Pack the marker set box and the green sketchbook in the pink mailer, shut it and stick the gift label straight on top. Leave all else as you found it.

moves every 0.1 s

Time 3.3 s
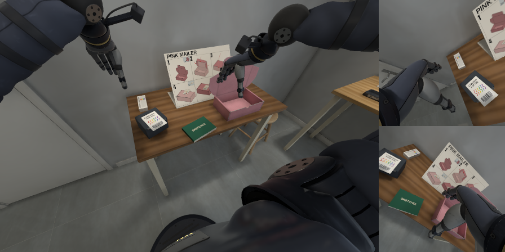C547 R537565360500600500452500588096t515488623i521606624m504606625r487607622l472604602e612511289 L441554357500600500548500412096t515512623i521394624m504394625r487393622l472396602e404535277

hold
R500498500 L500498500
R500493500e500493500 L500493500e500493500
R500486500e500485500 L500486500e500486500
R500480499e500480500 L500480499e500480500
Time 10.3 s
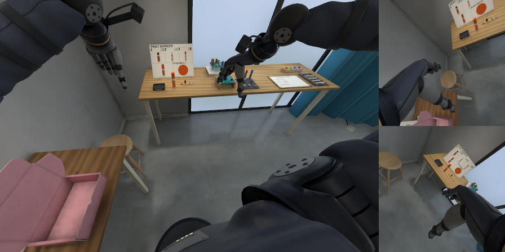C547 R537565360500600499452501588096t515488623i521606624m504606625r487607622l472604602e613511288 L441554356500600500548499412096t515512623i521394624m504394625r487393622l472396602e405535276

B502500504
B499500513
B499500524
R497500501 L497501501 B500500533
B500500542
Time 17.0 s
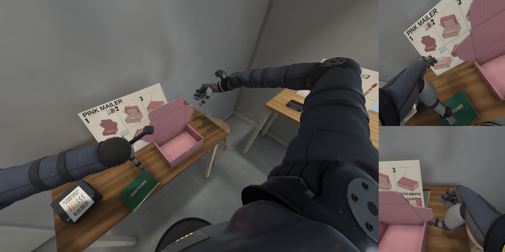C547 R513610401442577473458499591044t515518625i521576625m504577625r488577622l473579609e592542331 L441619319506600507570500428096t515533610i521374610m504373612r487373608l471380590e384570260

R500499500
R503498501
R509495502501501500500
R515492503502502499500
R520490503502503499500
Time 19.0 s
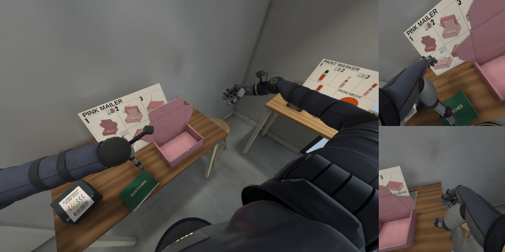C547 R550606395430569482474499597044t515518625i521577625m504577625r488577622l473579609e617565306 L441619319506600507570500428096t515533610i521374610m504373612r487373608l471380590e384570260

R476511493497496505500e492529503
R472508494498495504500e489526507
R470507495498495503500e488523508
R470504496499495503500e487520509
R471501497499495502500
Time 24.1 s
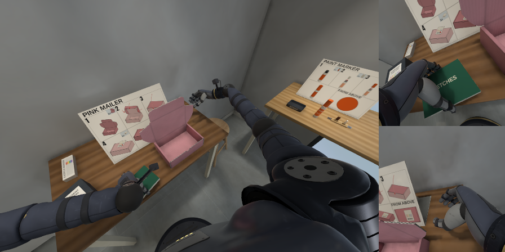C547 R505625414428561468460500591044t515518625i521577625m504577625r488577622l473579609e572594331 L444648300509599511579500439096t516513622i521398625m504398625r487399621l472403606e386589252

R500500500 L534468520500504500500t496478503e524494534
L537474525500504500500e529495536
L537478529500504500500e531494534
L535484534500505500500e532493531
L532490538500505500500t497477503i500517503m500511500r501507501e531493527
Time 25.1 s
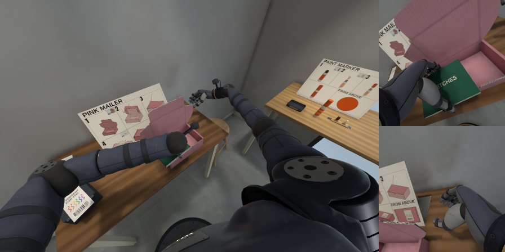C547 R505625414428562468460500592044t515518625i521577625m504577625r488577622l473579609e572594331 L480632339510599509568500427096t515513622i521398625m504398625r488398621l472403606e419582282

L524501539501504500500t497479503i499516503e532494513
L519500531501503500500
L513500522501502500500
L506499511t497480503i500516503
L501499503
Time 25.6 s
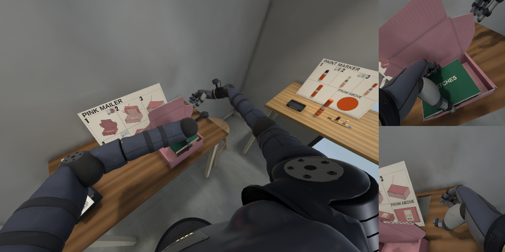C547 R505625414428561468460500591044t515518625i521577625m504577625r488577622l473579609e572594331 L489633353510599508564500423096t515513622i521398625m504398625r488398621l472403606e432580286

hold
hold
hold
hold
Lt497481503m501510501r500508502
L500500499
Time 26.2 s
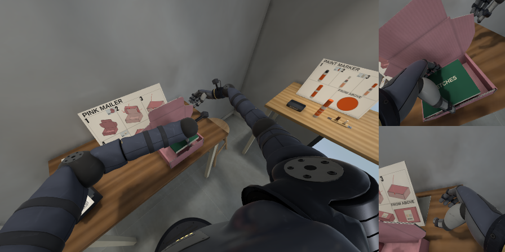C547 R505625414428561468460500591044t515518625i521577625m504577625r488577622l473579609e572594331 L489633354510599509564500424096t515514622i521398625m504399625r488399621l472403606e432580286

hold
Lr500506501
hold
Lt497479503i499516503
L497504503
L492512510
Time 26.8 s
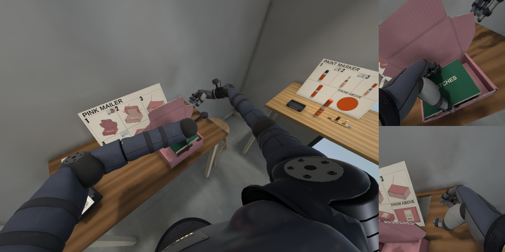C547 R505625414428561468460500591044t515518625i521577625m504577625r488577622l473579609e572594331 L488634355510599509564500423096t515514622i521398625m504399625r487399622l472403606e432581286

L491523511e503515495
L494534506e506524492
L498539502
L500538500e510525490
L500531499e509523489
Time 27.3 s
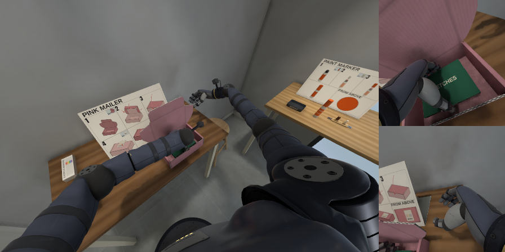C547 R505625414428561468460500591044t515518625i521577625m504577625r488577622l473579609e572594331 L486653357510599509564500423096t515514622i521398625m504399626r487399622l472403606e435591282

L500523499
R495501496 L500516500
R487503489 L500514500
R483505483 L500511499
R485506481 Lt498480503i500518503m500511501r501507501
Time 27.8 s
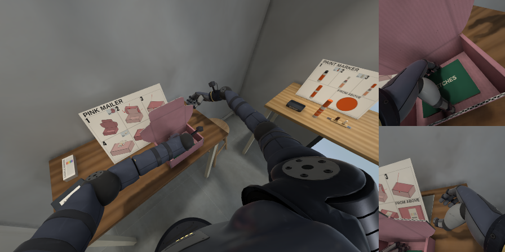C547 R500626409428562469460499591044t515518625i521577625m504577625r488577622l473579609e574596330 L486659358511599510564501423096t515514622i521398625m504398625r487398622l472403606e438596281

R492506482 Lt501473503m500510500r500503501
R502504484
R509501485
R510500486t501498500
R508500485 Lt500475503i499518503m500510501r500503501
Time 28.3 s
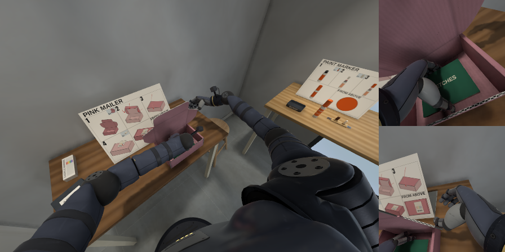C547 R502627401428562469460499592042t515519624i521577625m504577625r488577622l473579609e583598324 L487659358511599509564500423096t515512623i521397625m504397625r487397622l472403606e438596281

R504500484498499501500
R501498485497498504500t501496500
R497496488497498506500t501495500
R494495490496497507500 Lt500476503i500517503r501503500
R492493491495497508500t502493501
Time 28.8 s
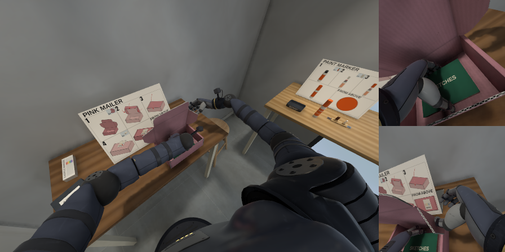C547 R501624392424553463457500590040t513521624i521577625m504577625r488577622l473579609e588600319 L486659358511599509564500423096t515513622i521397625m504397625r487397622l472403606e438596281

R491493492495497509500t503492501
R489493492495496509500t504491501
R488494493495496508500t505491501
R487493495495497508500t506491501
R487493496495498508500e492505501 Lt501477503m500510501r500504501
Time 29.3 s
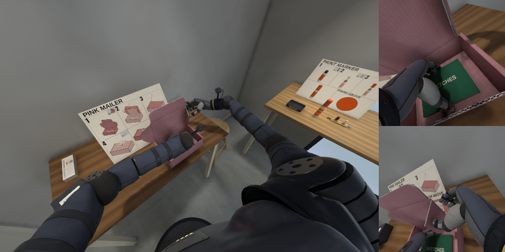C547 R496619388419537454451500587049t515513625i521577625m504577625r488577622l473579609e584604319 L486659358511599509564500423096t515513623i521397625m504397625r488397621l472403606e438596281

R486494496496497508500t504498500e492504502
R486495496496497508500e490506501
R486495496496498507500t502502500
R488496497497498505500t501503500
Rt500504500
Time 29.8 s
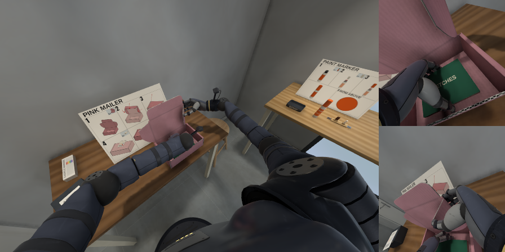C547 R489615385418525448447499585049t517513625i521577625m504577625r488577622l473579609e579606319 L486659358511599509564500423096t515513623i521397625m504397625r487397622l472403606e438596281

R498501502499500501500t500505500
hold
Rt499504500
Rt499504500
Lt500478503
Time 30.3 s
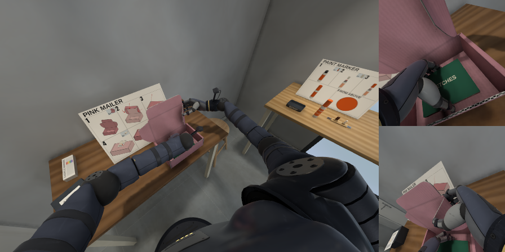C547 R489615385418524448447500585045t517516625i521577625m504577625r488577622l473579609e578607320 L486659358511599509564500423096t515513623i521397625m504397625r487397622l472403606e438596281

R500503503t499503500
R500504504t498502500
R499503503
Rt498502499
hold
L500501502500500500500
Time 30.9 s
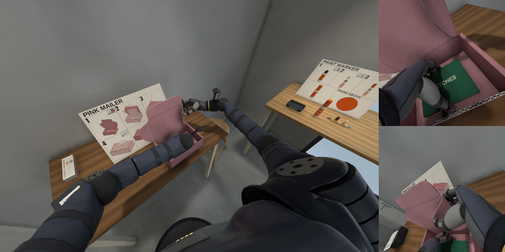C547 R489616386418524449447500585044t515518624i521577625m504577625r488577622l473579609e578607320 L486659358511599509564500423096t515513623i521397625m504397625r487397622l472403606e438596281

hold
Rt500501500 L500502501
hold
hold
Rt500500501
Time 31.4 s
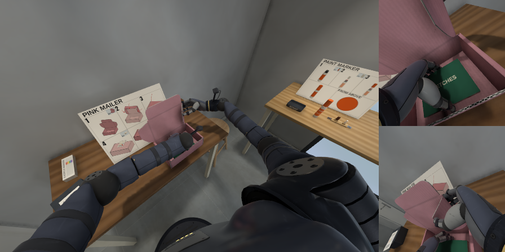C547 R489616385418524449447500585043t514518624i521577625m504577625r488577622l473579609e578607319 L486658358511599509564499423096t516512623i521397625m504397625r487397622l472403606e438596280

L500500500500500500500
Rt500499500
L500500500
Rt501499500
Rt501500500 L500499500500500500500
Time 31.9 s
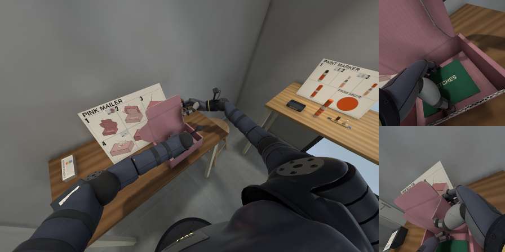C547 R489616385418524448447500585045t514517624i521577625m504577625r488577622l473579609e578607319 L486658358512599508564499423096t516512623i521397625m504397625r487397622l472403606e438596280

hold
Lt498478503
hold
Rt501503500m500497500r500497500l500499500 L500500499t497482503i500514503m501508501r500503501
Rt501505500m500495500r500495500l500496500 Lt499492502i500506502m500503501r500501500
Rm500495500r500495500 Lt500501500i500499500m500499500r500499500
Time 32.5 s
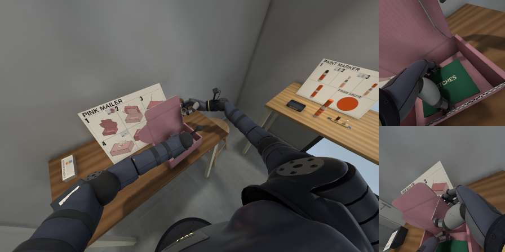C547 R489616385418524448447500585042t515518625i521577625m504574626r488574622l473576609e578607319 L486658358512599508564499423096t515513622i521396625m504397625r487396622l472403606e438596280

Rt500505500m500501500r500501500l500496500 Lt501502500i500499500m500498500r500498500l500498499
Rt501509499i500496500m500498499r500498500l500496500 Lt501502500i500498500m500497500r500497500l500497499
Rt502521495i500488498m500494498r500497499l500496500 Lt501503499i500497499m500496499r500496499l500496498
Rt503530490i499483496m500490497r500495499 Lt501506497i500495497m500495498r500494498l500491494
Rm500492498r500496499 Lt501504498i500495497r500497498l499491494
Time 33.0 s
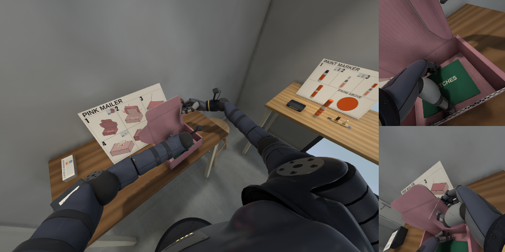C547 R489616385418524448447500585011t516541619i520566623m504567623r488570621l472571609e578607319 L486658358512599509564499423096t515517621i521392623m504391624r487390620l473397603e438596280

Rt501516495i500487497m500490498r500497500l500496500 L500500500i500498498l499492495
Rt500507498i500487497m500491498r500497500l500495500 Lt500500499m500499500
Rt500507498i500487497m500491498l500494500 Lt500500498
R500500500t501511496i500489497m501492498r500497500l500495500 Lt500501498i500497498l500499499
Rt501512496l500496500 Lt499503498i500498499l500501501
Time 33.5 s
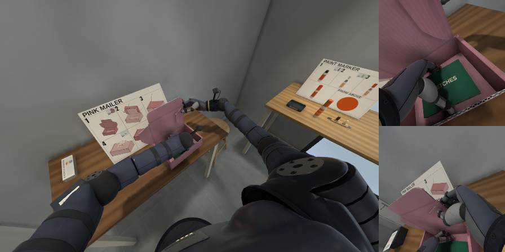C547 R489616385418524449447500585000t516543620i521558623m504559623r488566621l472564609e578607319 L486658358512599509564499423096t515517619i521395624m504391624r487390619l472393601e438596280

Rt501514495i499492498m500494499r500497500l500497500 Lt500508497i500505502m500502501r500508502l500507504
Ri499491497l500497500 Lt500507496i500502500r500505502l500501500
Rt501514494i499489497m500492498r500497500l500497500 Lt501504498i500506502m500503501r500508502l500505503
Rt501515493i500488496m501491497l500497500 Lt501499500i500501500m500501500r500496499l500500501
Rr500498499 Lt501496501i500499499r500493498l500496497
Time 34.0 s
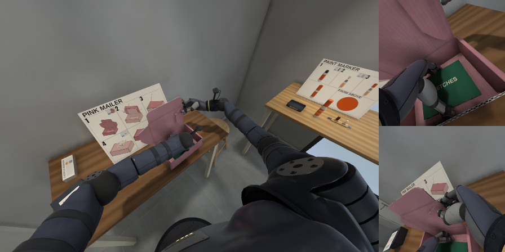C547 R489616385418524449447500585000t516544621i521558624m504558624r488562621l472559609e578607319 L486658358512599509564499423096t515520618i521399626m504394625r487395621l472398604e438596280

Rt501517493i500488496m500491497r500497499l500498500 Lt500495502i500508501m500505501r500506500l500504502
Rr500498500 Lt500495502i500508501
Lt500495502i500508501l500504502
Rt500519492i499487495m501490496r500498500l500498500 Lt500494502i500506501
Lm500501500
L500496498500499501500
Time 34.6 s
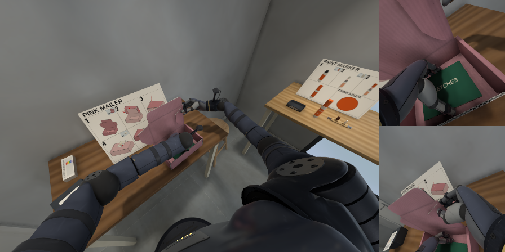C547 R489616386418524449447500585000t516543622i521557624m504558625r487560621l472556610e578607319 L486658358512599509564499423096t515519619i521402627m504399626r487402621l473404607e438596280

Rt500519490i499486494m500489495r501497499 L499488497
L499473498t500498500i500502500m500499500
L499458499i500488496m500495498r500487498l499490495
L493453493501497500500t500501500i500488497m500495499l499488493e484483506
L485459483501494500500t500510496i501483494m500493498e477487502
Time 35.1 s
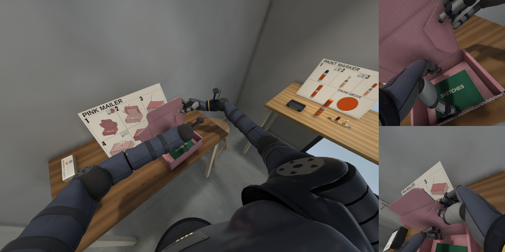C547 R489616385418524449447499585000t516543622i521557624m503558625r488560621l472556609e578607319 L485642356511599510566500425096t515515619i520404627m504395624r487392620l472397603e432591282

L476475471501490500500t500505499e472498494
L468489463501486500500t500497502i500491496e467502489
L462497461502485500500t500492504i500502500m500503501e464499487
Rt500519492 L458499464502484500500t501484505i500509502m500507502e464500484
L454499469501484500500t501479504i500511501m500509501e466503481
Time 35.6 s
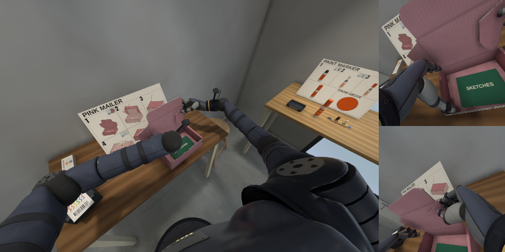C547 R489616385418524449447499585000t516543622i521557624m503558625r488560621l472556609e578607319 L470634340508598515580503440096t515514621i521400626m504393624r487390619l473396602e414590276

L451500475501484500500t500513494i500490497m500497500r500501501l499497498e468505478
L449502481501484500500t499512498i500485495m500493499r501500500l499496498e469504477
L447503485501485500500t499510498i500487496e470502476
L446501488501485500500m500497499r500499500e471500475
L446501490501484500500e473499475
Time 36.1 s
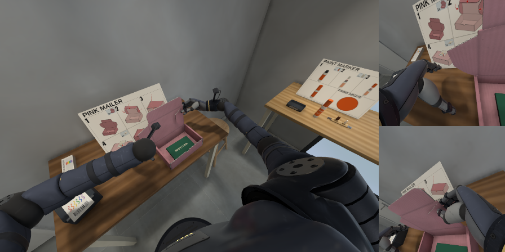C547 R489616385418524449447500585000t516543622i521557624m503558625r488560621l472556609e578607319 L439634328503598521595504469096t515516621i521395624m504391624r488390620l472392600e397591263

L446502492502485500500e476498476
L446502494502485500500e478497477
L446502495502485500500e481496479
Rt499519491i499487495m502488494r500497499 L447504496502485500500e483497479
L446506498502485500500e486497482
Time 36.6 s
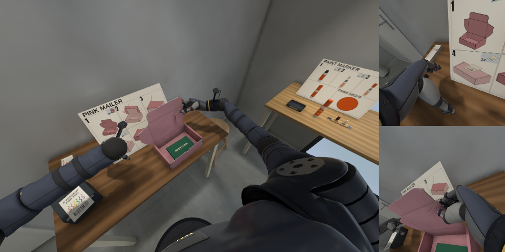C547 R489616385418524449447500585000t516543622i521557624m504558625r488559621l472556609e578607319 L410635325497597524600503498096t515516621i521394624m504390624r487389620l472392600e385590251

L446508499502485500500e489497485
L447509499502485500500e492498487
L448510499502485500500e494499490
L447511499502485500500e496500493
L447512500502485500500e497499496
